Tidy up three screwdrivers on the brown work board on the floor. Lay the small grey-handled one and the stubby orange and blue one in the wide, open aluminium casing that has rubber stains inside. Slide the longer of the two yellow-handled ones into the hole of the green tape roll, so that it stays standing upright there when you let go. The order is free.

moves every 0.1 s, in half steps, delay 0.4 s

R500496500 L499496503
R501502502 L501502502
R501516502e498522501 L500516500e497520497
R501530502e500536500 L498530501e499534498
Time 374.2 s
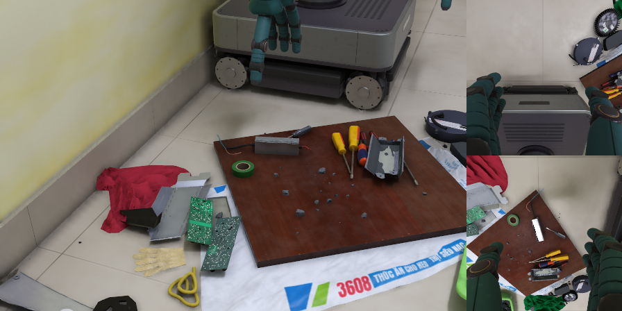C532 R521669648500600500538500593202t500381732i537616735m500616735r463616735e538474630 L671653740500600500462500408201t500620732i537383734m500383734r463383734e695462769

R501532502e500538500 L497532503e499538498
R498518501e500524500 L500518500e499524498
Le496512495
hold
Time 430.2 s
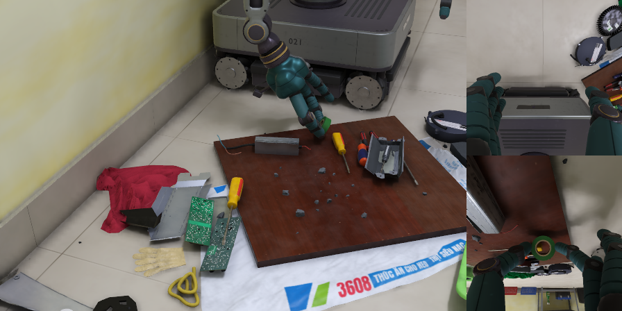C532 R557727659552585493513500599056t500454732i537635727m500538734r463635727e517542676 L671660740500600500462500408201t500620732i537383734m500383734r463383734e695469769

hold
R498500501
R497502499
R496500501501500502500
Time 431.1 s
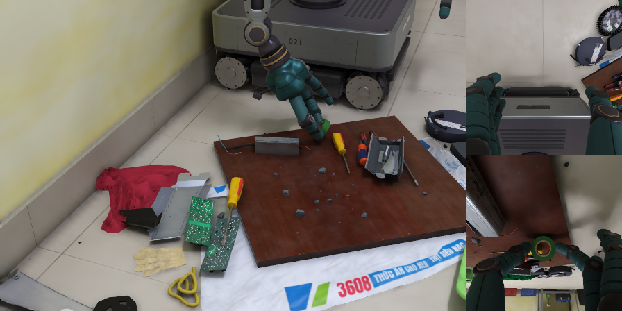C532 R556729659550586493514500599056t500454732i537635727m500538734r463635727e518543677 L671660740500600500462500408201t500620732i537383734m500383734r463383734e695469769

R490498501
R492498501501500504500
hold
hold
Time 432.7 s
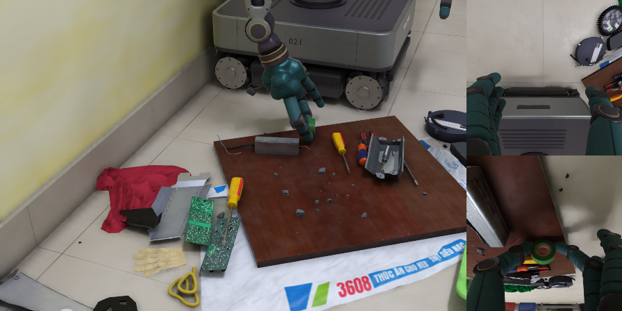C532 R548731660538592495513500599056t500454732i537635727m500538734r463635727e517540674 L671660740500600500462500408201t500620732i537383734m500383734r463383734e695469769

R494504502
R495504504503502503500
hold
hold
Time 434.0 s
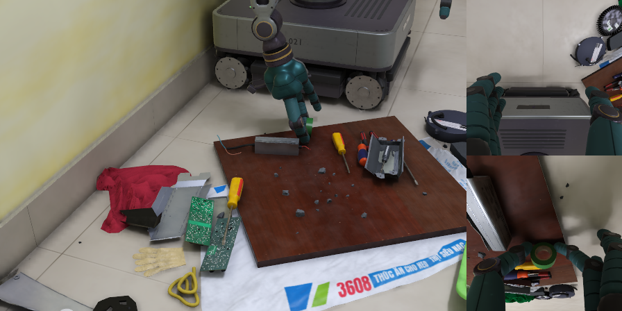C532 R547732659532594494513501599052t500456731i537635727m500536733r463635727e516539673 L671660740500600500462500408201t500620732i537383734m500383734r463383734e695469769

Rt500480502i500519487m500522502r500520485
Rt500484501i500513489m500518501r500513489
Rt500487501i500509492m500514501r500509493
Rt500497501i500506495m500500501r500505496
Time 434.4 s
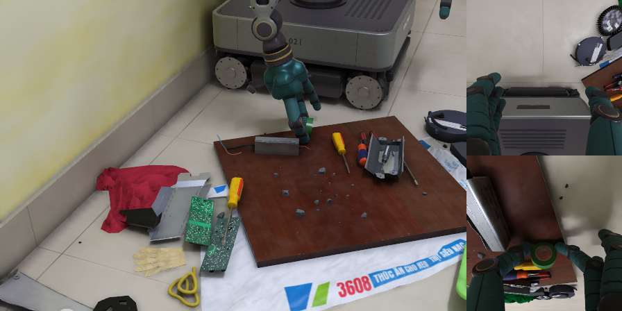C532 R546732660532595495513501599071t500448731i537649719m500547733r463649719e516539673 L671660740500600500462500408201t500620732i537383734m500383734r463383734e695469769

Rt500503501i500499502m500488500r500497503
Rt500505500i500491508m500485499r500492507
Rr500492507
Ri500491507r500493505
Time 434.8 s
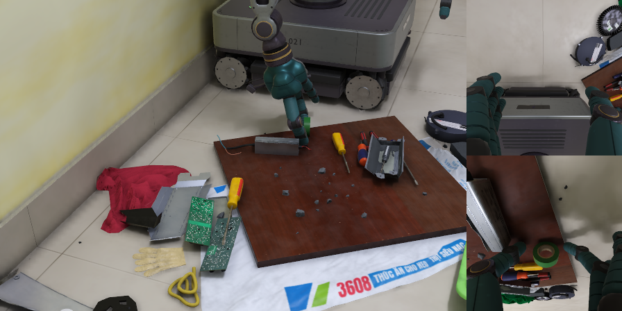C532 R546733660532595494513502599097t500439731i537663708m500564735r463664707e515539674 L671660740500600500462500408201t500620732i537383734m500383734r463383734e695469769

Ri500496503r500495504
Rr500496503
R504502505504502501500i500501499r500494504
R506500504506502504500r500497502
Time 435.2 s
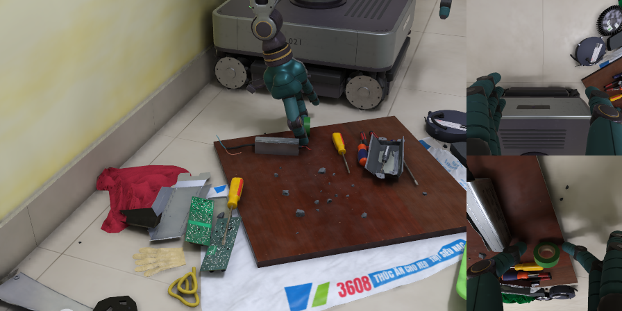C532 R546733659532595494513502599088t500441731i537651718m500557735r463654715e515539674 L671660740500600500462500408201t500620732i537383734m500383734r463383734e695469769

R506498504506502504500r500498501
R505498503504500505500r500496502
R505498503504500505500
R505496503504502505500r500495503
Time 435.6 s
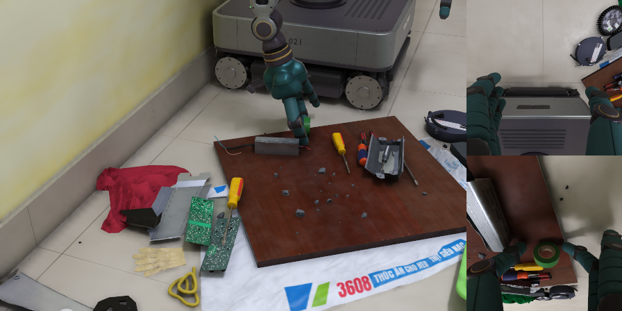C532 R546732659531595494513502599087t500441731i537645722m500557734r463647721e515539673 L671660740500600500462500408201t500620732i537383734m500383734r463383734e695469769

R507496502504502505500r500494503
R506494500503500503500
R505494503503500503500t500501501i500518486m500503501r500521485
R508494504502500506500t500500501r500524483
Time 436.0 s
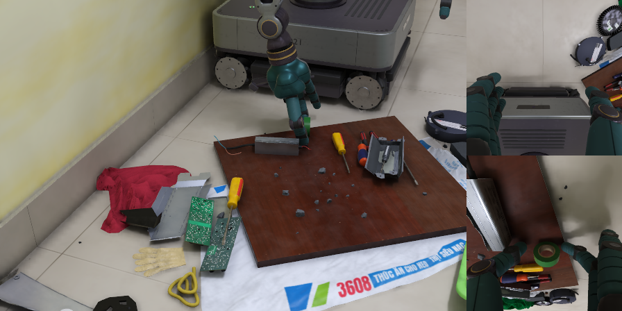C532 R547732659526596496514500599085t500442731i537643724m500555734r463642723e515537672 L671660740500600500462500408201t500620732i537383734m500383734r463383734e695469769

R511496509503500510500
R510494505502500514500t500500501i500507494r500508493
R508490499503500522500i500506494r500506494
R510490497505500528500i500506494r500506494
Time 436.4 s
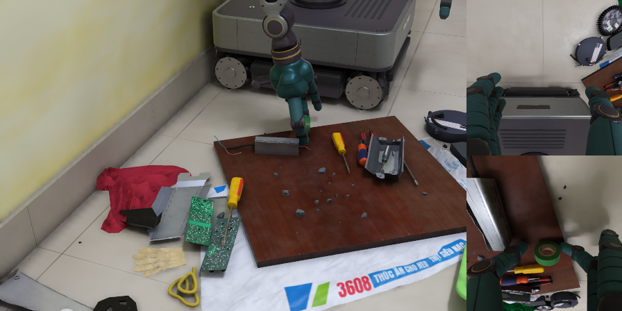C532 R547732659522598497514499599079t500444731i537649719m500551734r463649719e513537672 L671660740500600500462500408201t500620732i537383734m500383734r463383734e695468769

R511492494504500532500i500506494r500505496
R510494497503500535500i500511490r500506494e574512467
R510494499504500537500r500506494e592514466
R510494497504500539500i500510491r500502498
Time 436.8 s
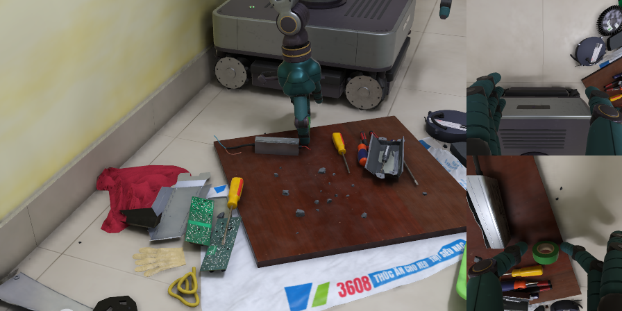C532 R548731660508600501514498599082t500443732i537656714m500553735r463660710e510540678 L671660740500600500462500408201t500620732i537383734m500383734r463383734e695468769

R510492499505500536500i500505495
R510492499504500532500
R506494500502500527500
R504496501502500518500i500505496
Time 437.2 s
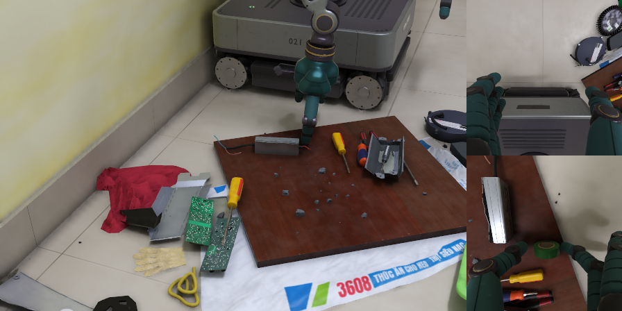C532 R549730659479598504514499599082t500443732i537662708m500553735r463665706e527542671 L671660740500600500461500408201t500620732i537383734m500383734r463383734e695468769

R503496501501500510500
Ri500504496
Ri500500499
Ri500499501
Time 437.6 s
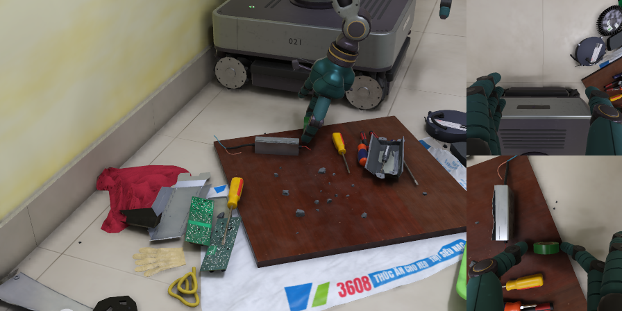C532 R550729659463592507515498599082t500443732i537661710m500553735r463664706e543547672 L671660740500600500462500408201t500620732i537383734m500383734r463383734e695468769

R501496502498498501500t500503500m500497500
R504494505t500506500m500495500
R506492511496498499500m500495500
Rt500504499i500497502m500496499r500497502
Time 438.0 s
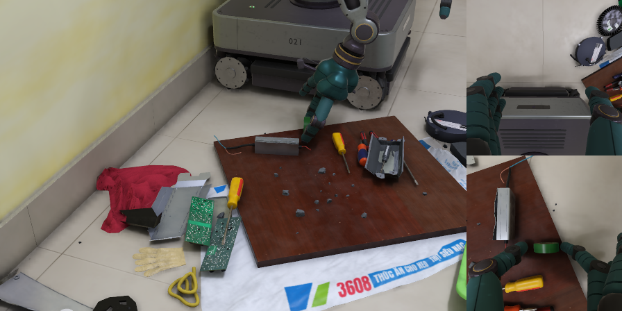C532 R550729659460591507515499599082t500443732i537664706m500553735r463664706e545547672 L671660740500600500462500408201t500620732i537383734m500383734r463383734e695468769

Ri500499500m500498500r500499500
Ri500501499r500501500
hold
Rt500502500m500498500
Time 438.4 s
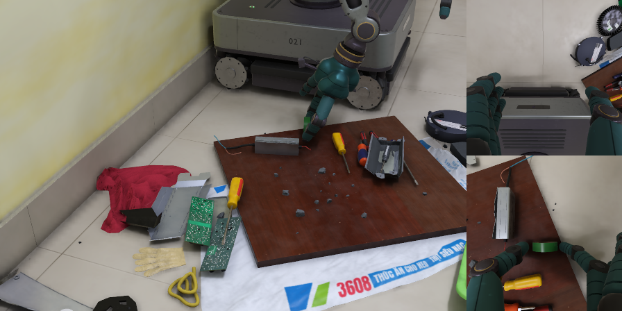C532 R551729660460592504513501599072t500448732i537664707m500549735r463664707e544547671 L671660740500600500462500408201t500620732i537383734m500383734r463383734e695468769

Rt500504500m500495500
Rm500495500
Rt500504500m500495500
Rt500504500m500495500
